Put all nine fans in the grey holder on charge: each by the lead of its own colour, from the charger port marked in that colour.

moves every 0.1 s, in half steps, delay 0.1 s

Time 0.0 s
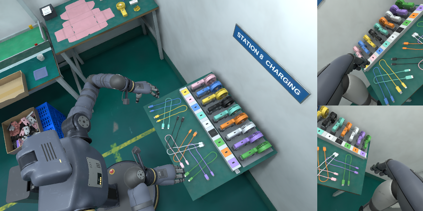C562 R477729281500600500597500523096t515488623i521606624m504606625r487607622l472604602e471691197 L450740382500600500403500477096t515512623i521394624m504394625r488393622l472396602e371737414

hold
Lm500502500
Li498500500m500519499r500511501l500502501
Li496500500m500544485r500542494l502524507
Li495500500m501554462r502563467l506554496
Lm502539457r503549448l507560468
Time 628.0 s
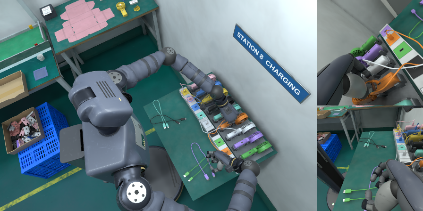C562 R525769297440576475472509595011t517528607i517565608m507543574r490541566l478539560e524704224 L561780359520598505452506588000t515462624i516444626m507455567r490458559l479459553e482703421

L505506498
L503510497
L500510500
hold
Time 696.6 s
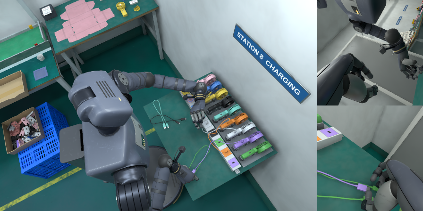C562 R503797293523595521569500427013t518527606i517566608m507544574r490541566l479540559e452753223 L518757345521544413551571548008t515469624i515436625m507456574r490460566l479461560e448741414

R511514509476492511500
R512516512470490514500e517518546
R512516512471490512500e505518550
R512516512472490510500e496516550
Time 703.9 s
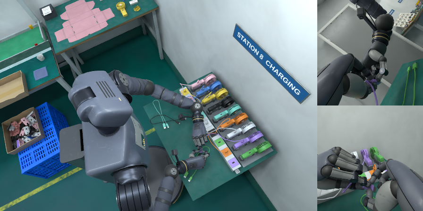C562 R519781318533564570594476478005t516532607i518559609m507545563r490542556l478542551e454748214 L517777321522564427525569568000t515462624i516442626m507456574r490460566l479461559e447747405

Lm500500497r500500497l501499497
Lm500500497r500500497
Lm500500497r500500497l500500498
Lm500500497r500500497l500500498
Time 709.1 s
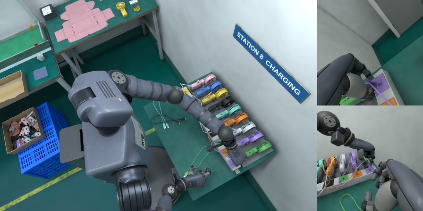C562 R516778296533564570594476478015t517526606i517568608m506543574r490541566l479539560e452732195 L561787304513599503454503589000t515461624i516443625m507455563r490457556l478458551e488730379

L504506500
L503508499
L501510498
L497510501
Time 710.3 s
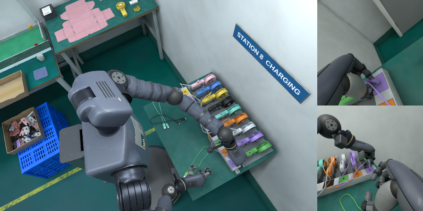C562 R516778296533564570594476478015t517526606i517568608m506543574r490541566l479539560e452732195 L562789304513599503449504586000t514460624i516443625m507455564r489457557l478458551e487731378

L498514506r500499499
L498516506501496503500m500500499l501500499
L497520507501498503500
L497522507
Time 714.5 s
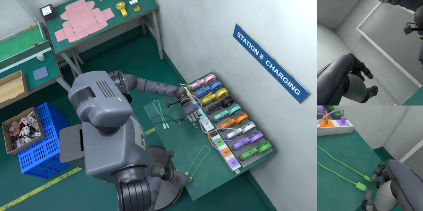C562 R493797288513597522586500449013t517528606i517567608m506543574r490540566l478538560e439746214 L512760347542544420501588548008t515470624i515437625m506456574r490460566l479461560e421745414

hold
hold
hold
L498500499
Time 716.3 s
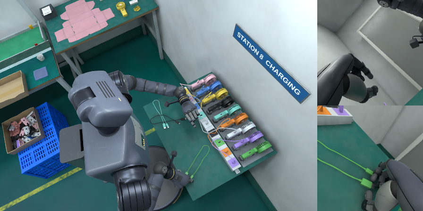C562 R494806290512598518583500445013t517528606i517567607m506543574r490540566l478538560e438749219 L511760348540543419501588547008t515470624i515437625m506456574r490460566l479461560e420745414

R506506500
R503506497
hold
hold
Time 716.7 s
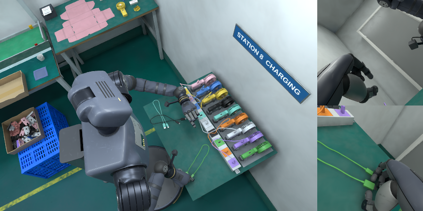C562 R495807290513597518583500445012t517528606i518565607m506543574r490540566l478538560e440750220 L511760348540543419502588547008t515470624i515437625m506456574r490460566l479461560e420745414

Rt501504500i500497501
Rt500505500
Rt500504500i500497501
Rt500503500i500496501
Ri500496501
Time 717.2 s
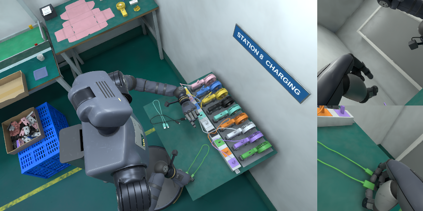C562 R496807290513597518583499445006t517532606i518563607m506543574r490540566l478538560e440750220 L511760348540543419501588547008t515470624i515437625m506456574r490460566l479461560e420745414

Ri500496501
Rt500499499i500499499r500500499
Rt501502498i501497498m500500498r500500497l501501498
Rt501504497i501495497m500500497
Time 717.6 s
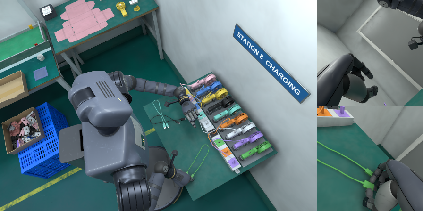C562 R496807290513597518583499445005t517532606i518561608m506543574r490540566l478538560e440750220 L511760348540543419501588547008t515470624i515437625m506456574r490460566l479461560e420745414

Ri501496498m500500497r500500497l501501497
Rt500505498i501494498m500500497r500500497
Rt500505499m500500497r500500497l500500498
Rm500500497r500500497l500500498
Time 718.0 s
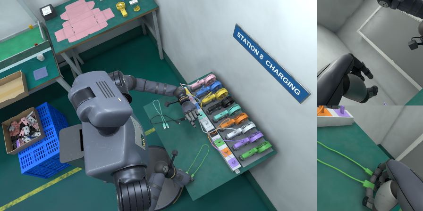C562 R496807290513597518583499445004t518533605i518561607m506543570r490541562l479540556e440750220 L511760348540543419501588547008t515470624i515437625m506456574r490460566l479461560e420745414

R499502502t500506497i501493497m500500497r500500497l500500498
R502488505t501511494i502488494m500500497l500501498 L504508491
R507470509502498501500t501514493i503486493m500500497r500501498l500501498 L509516484
R517456516506490496500t501513494i503487493l500501498 L511520479
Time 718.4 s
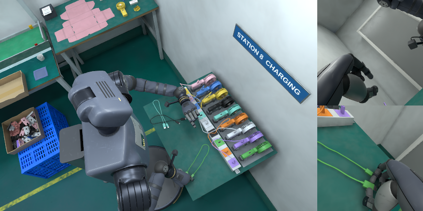C562 R496806290512598518583500445004t518533606i518560607m506543566r490540559l479540554e440750220 L511761347540543419501588547008t515470624i515437625m506456574r490460566l479461560e421745413

R524450525513480495500t501508497i501491496m500501498r499501498l500501498 L512522477
R530456532518472494500t500506497i498493496 L511524474
R534464534518470492500r499501499l500501499e545488469 L513526475
R535470536519470491500t501507497m500501499 L513524475
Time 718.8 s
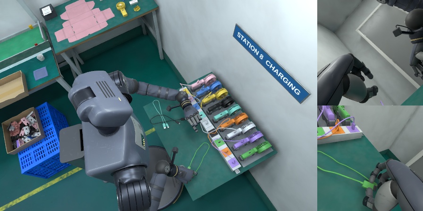C562 R501796296512595528590501456004t518533606i519560608m506544564r490542557l478541551e444749217 L514766342540543419501588547008t515470624i515437625m506456574r490460566l479461560e424748409

R535472536521470491500r500501499 L512522477
R533476535521470491500 L512518477
R530478537519470491500t501509495i502491495 L511514479
R530482537519470491500t500508496i501493496r500501500 L508512480e513504490
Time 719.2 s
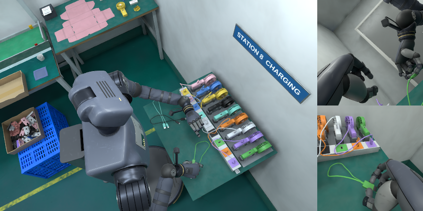C562 R508789305510589544598500478005t518533606i518560608m506545563r490543556l478542551e454746211 L516770337540542419502588547008t515470624i515437625m506456574r490460566l479461560e427751404

R530482537521470491500t501509495i501491495 L508512480e513504490
R529484534521470491500t501511495i501490494 L509510484e511504489
R527484535520470493500t501512494i502488493 L507508488
R522486535518472492500t502514493i503487492 L503504493
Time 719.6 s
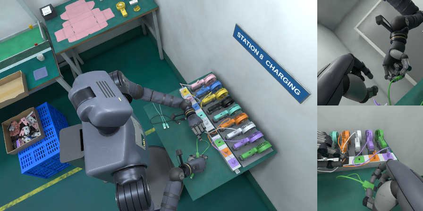C562 R514785313504581559600495501005t518533606i518560608m506545563r490543556l478542551e463743208 L518773333540543419501588547008t515470624i515437625m506456574r490460566l479461560e430752401

R517486533516476492500t502515492i503486491
R509492521510484496500 L500500500
Rt501511495i500489494
Rt500506497i498493496
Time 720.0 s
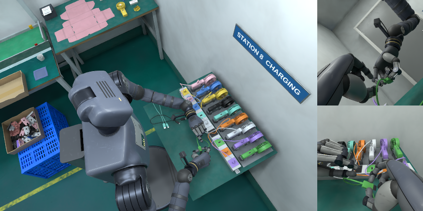C562 R518782320496574567598489517004t518534606i521560608m506545563r490543556l478542551e471741207 L519774332540543419501588547008t515470624i515437625m506456574r490460566l479461560e430752401

R498500499
Rt501506497
hold
hold
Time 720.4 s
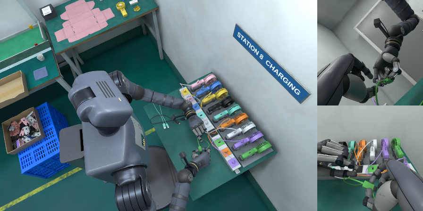C562 R518782320496574568598489518005t518533606i518560608m506545563r490543556l478542551e471741207 L519774332540543419501588547008t515470624i515437625m506456574r490460566l479461560e431752401

L502498501
hold
hold
hold
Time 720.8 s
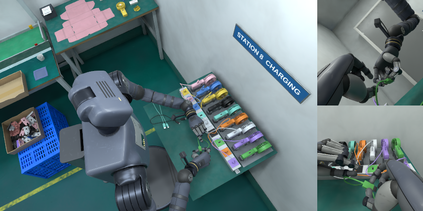C562 R518782320496574568598489518005t518533606i518560608m506545563r490543556l478542551e471741207 L519773332540543419501588547008t515470624i515437625m506456574r490460566l479461560e431752401

L488510493493506501500
L481518483490510502500
L485522474492510503500
L495522472495506502500
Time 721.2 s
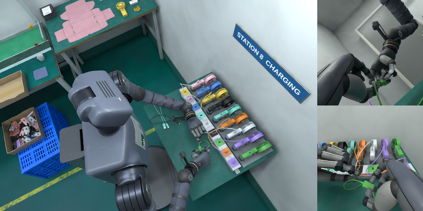C562 R518782321496574568598489518005t518533606i518560608m506545563r490543556l478542551e471741207 L517776329536539415502590543008t515470624i515437625m506456574r490460566l479461560e431753399

L500518474
L500512478
L500506489
hold
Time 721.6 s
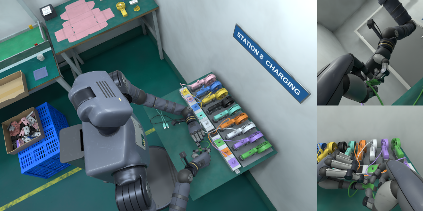C562 R518782320496574568598489518005t518533606i518560608m506545563r490543556l478542551e471741207 L516779324534538414503591541008t515470624i515437625m506456574r490460566l479461560e433755394

hold
Lt500496500i500503500
Lt500495500
Li500504500
Lt500496500i500504500
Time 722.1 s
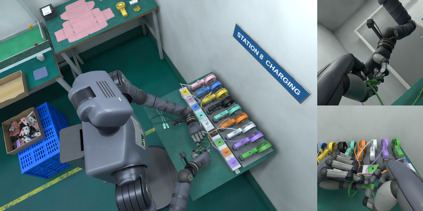C562 R518782320496574568598489518005t518533606i518560608m506545563r490543556l478542551e471741207 L516779324534538414503591541004t515467624i515439625m506456574r490460566l479461560e434755394

Lt500496500i500504500
Lt500496500i500504500
Lt500496500i500499500
Lt500497499i500503499
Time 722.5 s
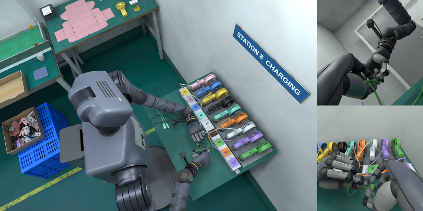C562 R518782320496574568598489518005t518533606i518560608m506545563r490543556l478542551e471741207 L516779324534538414503591541000t515463625i516442626m506456574r490460566l479461560e434755394

Lt501492497i502509497m500500498r500500499l500499498
Lt501488495i502515495m500500497r500500497l501500497
Lt501487495i502515495m500500497l501500497
Lm500500497r500500497l501500497
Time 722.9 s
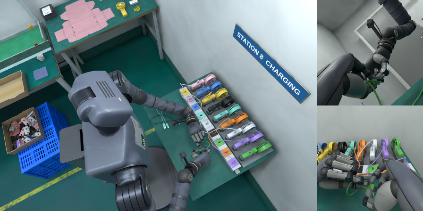C562 R518782320496574568598489518005t518533606i518560608m506545563r490543556l478542551e471741207 L516779324534538414503591541000t515461624i516443625m506456573r490460564l479461558e434755394

Lm500500497r500500497
Lm500500497r500500497l500500498
Lm500500497r500500497l500500498
Rt500505498i501495497
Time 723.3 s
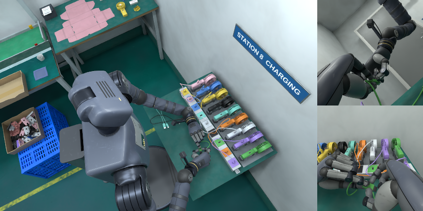C562 R518782320496574568598489518005t518533606i518560608m506545563r490543556l478542551e471741207 L516779324534538414503591541000t515461624i516443626m506456569r490460561l479461555e434755394

Rt500502499i500498499 Lm500500497r500499497l500499498
Rt500499500i500501500
Rt500498500i500502500 Lm500500497l500499498
Rt500496500i500504500
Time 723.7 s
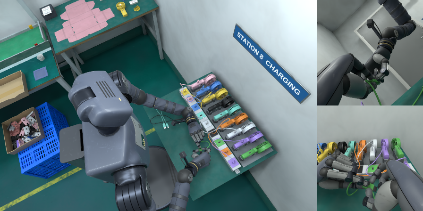C562 R518782320496574568598489518005t518533606i518560608m506545563r490543556l478542551e471741207 L516779324534538414503591541000t515461624i516443625m506456566r490459557l479460553e434755394

Rt500495500i499504500 Lm500499498r500499499l500499499
Rt500496500i499505500m500499505r500498503l500498503
Rm500498507r500499503l500499503
Rm500498508r500498506l501498506 Lr499498499l500499500
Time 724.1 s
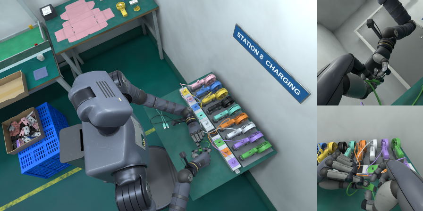C562 R518782320496574568598489518013t518527606i517565608m506545564r490543557l478541552e471741207 L516779324534538414503591541000t515461624i516444625m506455563r490458556l478459551e434755394

Ri500501500m500500506r500499504l501500504
R501498498t499500500l500500503
R503496488m500501502r500500502l500500502
R506492476r500500502
